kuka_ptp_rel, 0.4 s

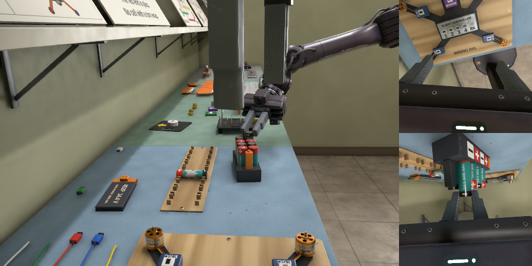R joints 57 48 -74 76 -44 40 32, 552 -105 91, 6 91 -42, -100 6 -2, 20. L joints 0 128 5 118 -74 35 125, 378 388 289, 0 0 -100, 0 -100 0, 110. Torso joints 779. Base. Camera 286 672 333, 45 -85 -29, -89 -45 -4

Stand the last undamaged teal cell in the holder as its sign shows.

R: PTP_REL {A1 -0.34, A2 -0.48, A3 -0.36, A4 -0.89, A5 0.29, A6 0.23, A7 -0.62}
R: GRIP(12.0)
